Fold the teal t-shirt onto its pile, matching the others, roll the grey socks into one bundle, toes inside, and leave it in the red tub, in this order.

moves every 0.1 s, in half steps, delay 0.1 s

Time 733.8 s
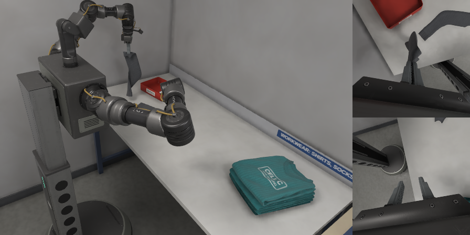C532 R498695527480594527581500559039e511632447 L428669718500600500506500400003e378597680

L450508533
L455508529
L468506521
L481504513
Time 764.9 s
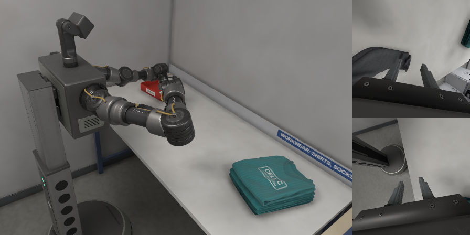C532 R498695527480594527581500559039e511632447 L504725658531586460526452416051e431681648

L542454503515492493500e510474500
L544450499516492491500e512470501
L543452494516492491500e510470500
L544450489515494489500e511470498
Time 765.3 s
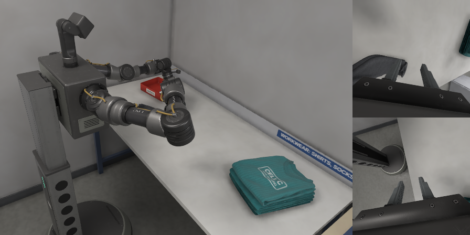C532 R498695527480594527581500559039e511632447 L512716658537588472530460413051e433675649

L545452485515496489500e510472497
L544454479515496489500e510472497
L540458474512498489500e510472497
L539460469512500489500e508468499
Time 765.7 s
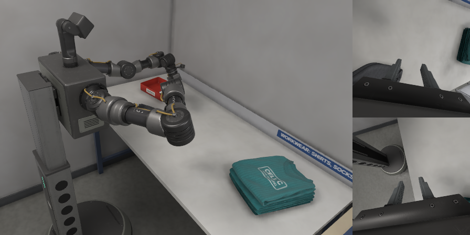C532 R498695527480594527581500559039e511632447 L521706655544588483531468410051e435669648

L536468466512502489500e508474496
L532472461511504491500e509472494
L527482458510506492500e506474499
L522488454509506494500e504474501
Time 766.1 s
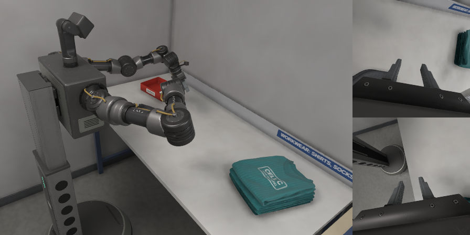C532 R498695527480594527581500559039e511632447 L529699648551586491527474407051e437663647

L515498454508508496500e504480498
L508506457506510499500e503480500
L501516460504510501500e503480500
L492526463504510505500e502480501
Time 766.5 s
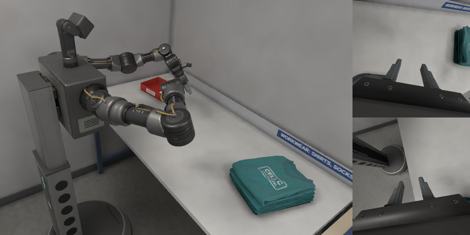C532 R498695527480594527581500559039e511632447 L533698638553585493522479405051e438658646

L484536467503510510500e500478503
L478542475504508512500e500484500
L470548484502508514500e502486501
L464552489503506517500e502484501
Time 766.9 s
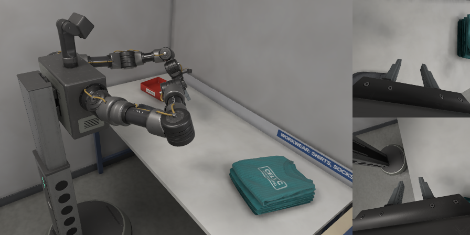C532 R498695527480594527581500559039e511632447 L530705632548587493517483403051e438654646

L457554499503504519500e500482503
L454552507502502521500e499484502
L448552515501500523500e500488503
L447550519501498523500e500486503
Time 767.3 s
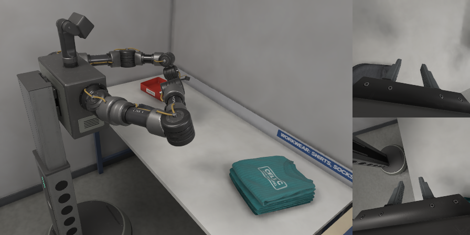C532 R498695527480594527581500559039e511632447 L522717631536593493515487402051e438651647

L446548525504498522500e498488503
L446540528504496522500e497488500
L446536528502494521500e499490504
L449532530503494519500e498490503
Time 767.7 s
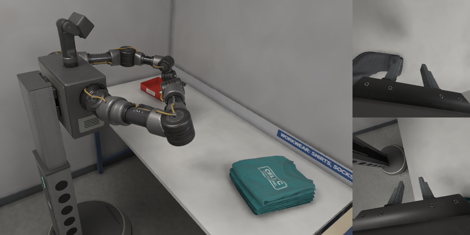C532 R498695527480594527581500559039e511632447 L511727636520598495519491402051e438649648

L452528530505494518500e498492503
L457522526503494517500e500490503
Re500498497 L463518525502494514500e500492500
L468512521502496511500e498492503
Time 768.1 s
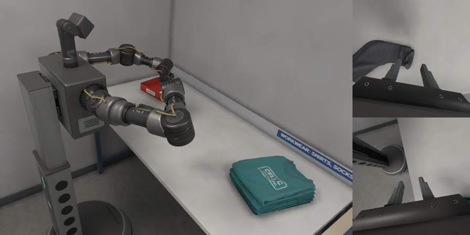C532 R498695527480594527581500559039e511632447 L501733642508600498524496403051e437647649

L473508518501496508500e499494504
Re501502498 L478510514501496508500
L489506509e501500498
hold
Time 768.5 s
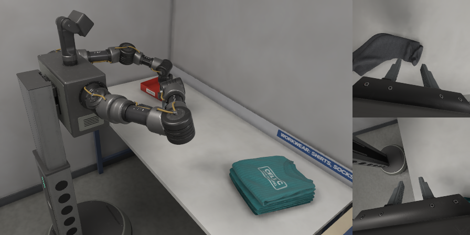C532 R498695527480594527581500559039e511630447 L495735646501600500528499404051e437646650

hold
hold
L497500500
hold
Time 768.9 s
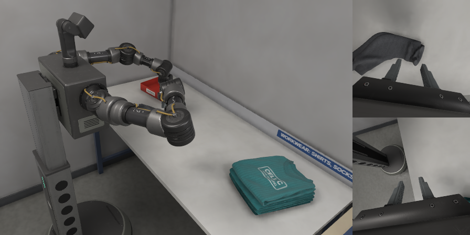C532 R498695527480594527581500559039e511632447 L495735646500600500528500404051e437646650

L499500502
L496500502 B501500499
R500500497 L493498503 B501500497
R499500494 L492498501500498500500 B502500495
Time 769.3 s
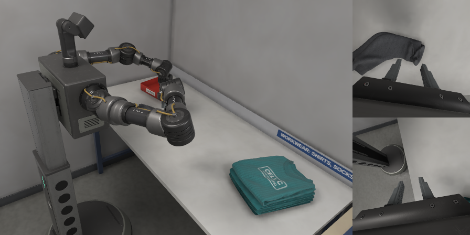C532 R498695527480594527581500559039e511632447 L495735646500600500528500404051e437646650

R497500493500502500500 L490500500 B503500493
R499498492 L487500501500498500500 B504500490
R499500492500502500500 L483500503500498500500 B505500488
R499500492 L478500507500496500500 B506500487
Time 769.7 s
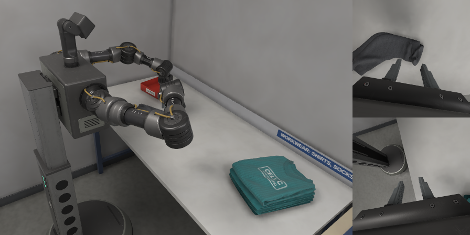C532 R498695524481594528583500556039e509633443 L496735645500600500527500404051e438645653

R499500494500502500500 L473500510500496500500 B506500486
R498498496 L471500514500494500500 B507500484
R498500496500502500500 L466500513500494500500 B508500482
R499500494 L465500515500494500500 B508500481
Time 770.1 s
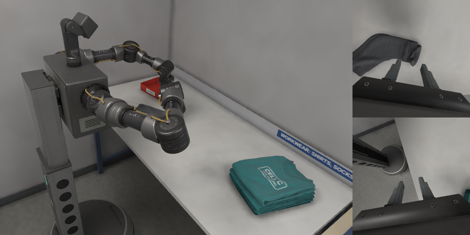C532 R499695520482594529586500552039e506634438 L497735643500600500526500403051e441645658

R499500494 L461500517499494502500 B508500480
R499500494 L457498519499492502500 B509500479
R498500496500502500500 L453500521500492500500 B510500478
R500500497e493494495 L452500523500492500500 B510500478
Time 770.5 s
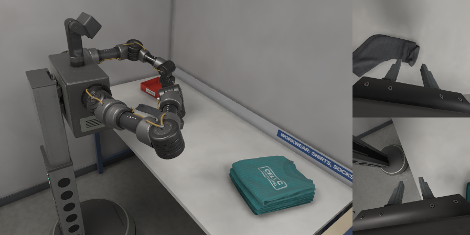C532 R500695514484594530589500546039e501634432 L498735642500600500525500403051e446645665

R500500497e492486494 L452500523500492500500 B510500477
Re492482497 L451500522500490500500 B510500476
R498498496e492484497 L450500523499490502500 B510500476
Re494486498 L448500525499492502500 B510500476
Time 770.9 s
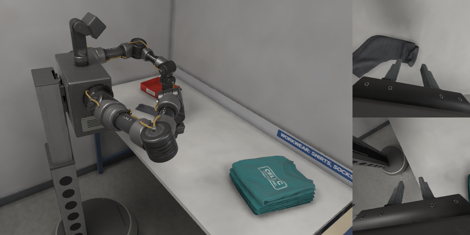C532 R502695507487594531592500539039e496632426 L499735642501600500524500403051e451645673

R498500499 L447500527500492500500 B511500475
L447500527500490500500 B511500476
L450500526499490502500 B510500477
L450500526499490502500 B510500477
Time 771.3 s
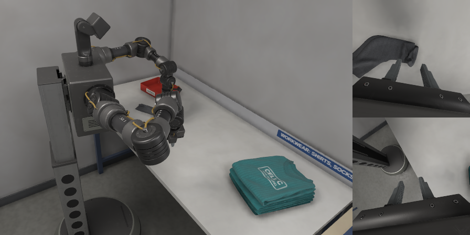C532 R502695501489594532595500532039e490631420 L499735642501600500524500403051e457645680

R499498502 L448500525500490500500 B509500477
Re506512502 L451500524500490500500 B509500478
R500500503 L453500526500492500500 B509500480
R502502504e509514501 L456500525502492501500 B508500481
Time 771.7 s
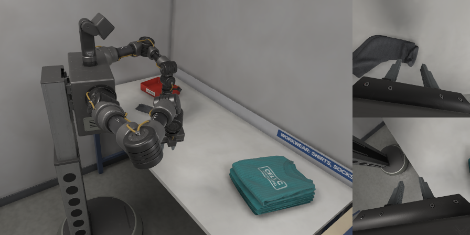C532 R502695496491594533597500526039e485631416 L498735642501600500524500403051e462645685

R504500505e508506503 L458500525502492501500 B508500482
R502500504500498500500e507506500 L460500523499492502500 B507500484
R502498504 L462500520499492502500 B507500485
R501500506 L465500519500492500500 B506500487
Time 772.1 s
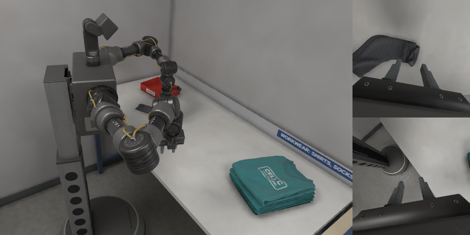C532 R503695492493594533598500521039e482633413 L498735643500600500524500403051e466645689

R502500504 L470500518500494500500 B505500488
R504500505500498500500 L474500516500496500500 B504500490
R504498505 L476500513500496500500 B503500492
R503500507500498500500 L480500511500496500500e485496514 B503500495
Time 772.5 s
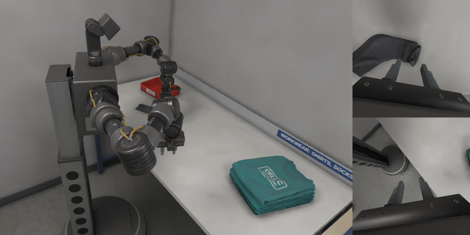C532 R504695490494594534598500518039e480633411 L497735643500600500525500403051e468646692

R503500507500498500500 L485500511500496500500e489490509 B502500496
R504500508 L490500510e491496506
R504500505500498500500 L493500507500498500500
R502500504 L493498503499498502500
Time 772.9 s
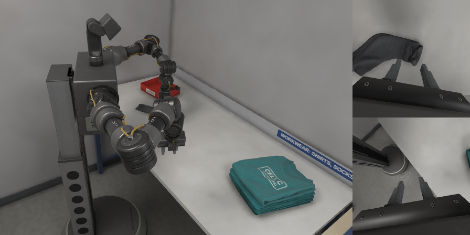C532 R504695490494594534598500518039e481631412 L496735645500600500526500404051e468645694

R502498504 L495498504
R500500503
hold
hold
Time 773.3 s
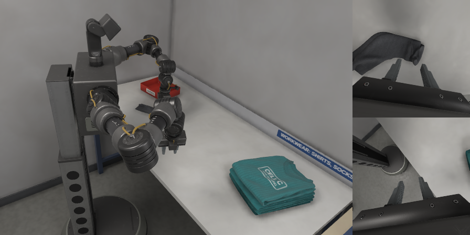C532 R505695491493594533598500519039e482631412 L495735646500600500527500404051e467645695

L500500500500500500503
L501504498
L503512495502500501513e514496488
L507522493504498501500e525492478
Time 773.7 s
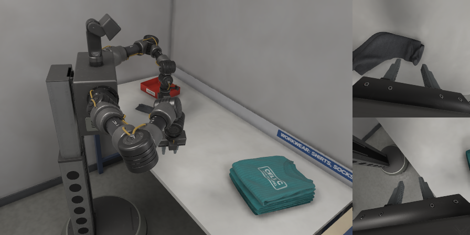C532 R505695491493594533598500519039e482631412 L495736645500600500527500404061e467645694

L511532491504496501513e530492475
L510544492506498502500
L507554493506498502505
L503558495504498501500
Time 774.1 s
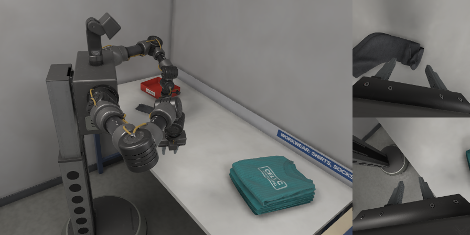C532 R505695491493594533598500519039e482630412 L497744644498600504529504404082e473645689

L501558498504500501500
L502556501
L500550500
L500536500501500498500
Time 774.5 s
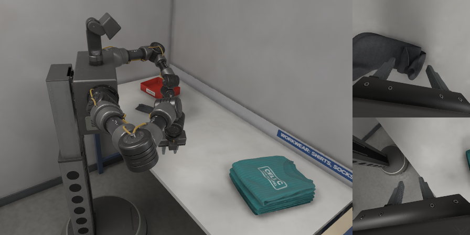C532 R505695491493594533598500519039e482630412 L498756643497600506529507405082e476654685

L499522502
L500510500
hold
hold
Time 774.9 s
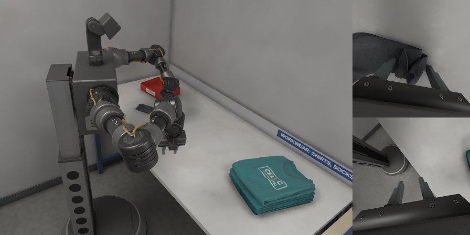C532 R505695491493594534598500519039e482630412 L497759643498600506529507405082e476658685

hold
L498502503502500501492
L497502508502500501484
L495502511503500502500
L496502512504500501491
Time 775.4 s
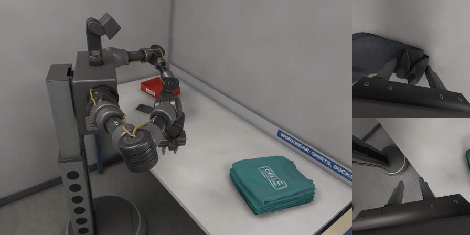C532 R505695491493594534598500519039e482630412 L497760644498600506529507405067e476658685

L496502512
L495502514503500502492
L495502514503500502500
L496502512504500501491
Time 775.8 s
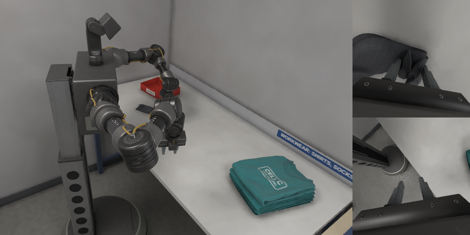C532 R505695491493594534598500519039e482630412 L497760645497600508529509405051e476658686

L496502512504500501500
L496502512506500502493
L496502512
L498502510506500502492
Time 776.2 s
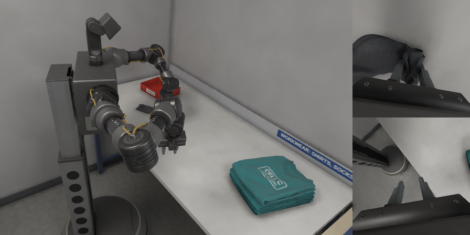C532 R505695491493594534598500519039e482630412 L496760647497599511529511405036e476657685

L496502512506500502500
L498502510508500503494
L498502510508498503500
L497502508509500501500
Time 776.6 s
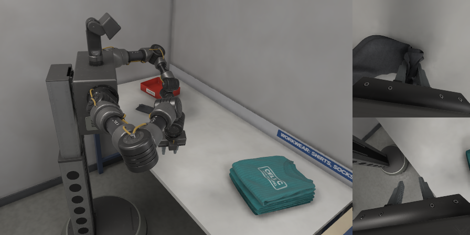C532 R505695491493594534598500519039e482630412 L495759649495599515529515406022e477657684

L498502506506500502500
hold
hold
hold
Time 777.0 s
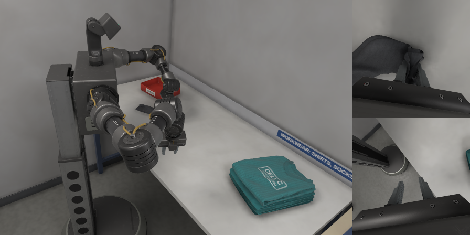C532 R505695490493594534598500519039e482630412 L495759650494598518529519406023e479657683

L498502506498500499497
L497498508494500498492
L497492508486500495500
L498488506479500492500
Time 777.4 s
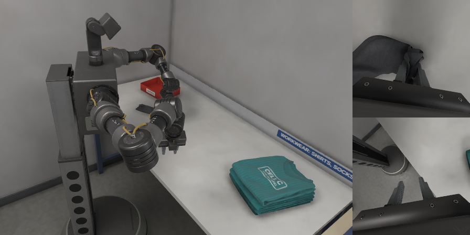C532 R505695491493594534598500519039e482630412 L495759651495599516529517406018e477657684

L497488508471500492500
L498490506467500491497
L497492505465500490500
L499492504465500488500
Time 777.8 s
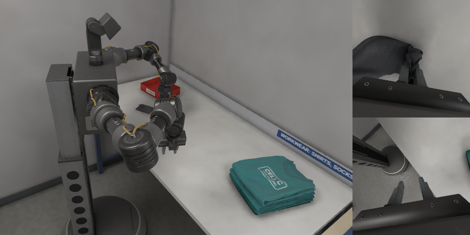C532 R505695491493594534598500519039e482630412 L495757652500600498530498404013e464656696

L498492506465500488500
L498490506466498489500
L497492508465498490500
L499492509464498489500
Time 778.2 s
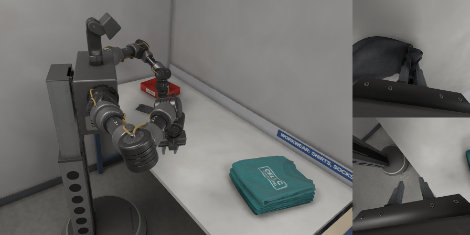C532 R505695491493594534598500519039e482630412 L494755653508596474529472408013e448657706

L498494510465498488500
L495494511466498489500e446504518
L496496509466498489500
L498498510466498489500
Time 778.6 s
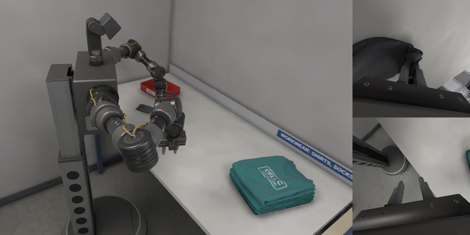C532 R505695491493594534598500519039e482631412 L493754655516586451527449418013e435659711

L498500510466498489500
L498502510466498489500
L498502510469498488500
L496502509472498491500
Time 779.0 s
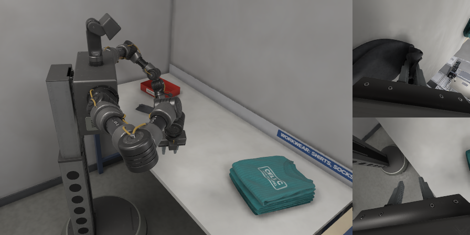C532 R505695491493594534598500519039e482631412 L493754657523570432523429434013e428663712

L498502506480498493500
L498502503489498495500
hold
L500500500498500499500
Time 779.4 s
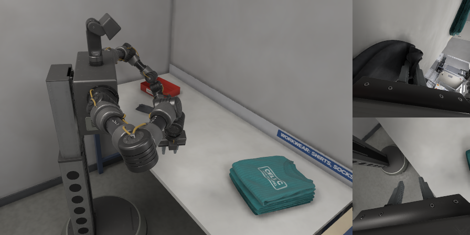C532 R505695491493594533598500519039e482631412 L493754659527558423519419445013e426667712

hold
hold
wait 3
L500500497
hold
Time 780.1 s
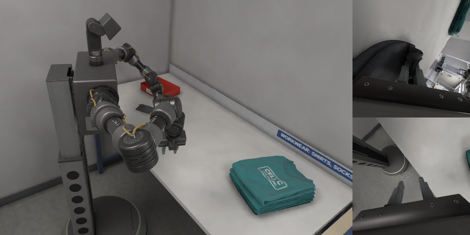C532 R505695491493594533598500519039e482631412 L493754659527557423519418446013e426667712

hold
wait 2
L501500498500500500504
L502498497500500500511
L501496496
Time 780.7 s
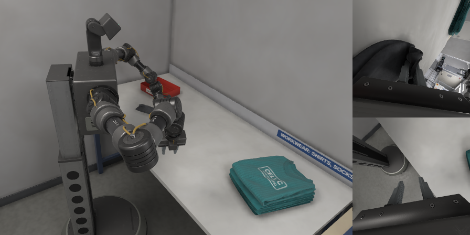C532 R505695491493594533598500519039e482631412 L493754658527557423519418446014e426667712

L501494498502500501506
L498492510503500502500
L494488523506500502504
L488486531514500505500
